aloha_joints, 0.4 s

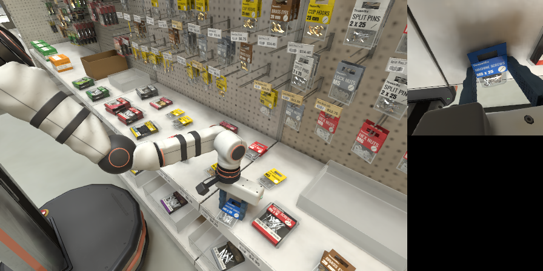R joints 21 27 60 21 -92 -25, 384 -423 14, -15 -4 -99, 20 -98 1, 55. Torso joints 497. Camera 87 -697 582, 52 61 -60, 73 -68 -5
[0.371, 0.477, 1.047, 0.369, -1.612, -0.434, 0.57, 0.497]

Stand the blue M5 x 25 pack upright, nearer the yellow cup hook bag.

[0.372, 0.481, 1.046, 0.371, -1.610, -0.436, 0.48, 0.497]
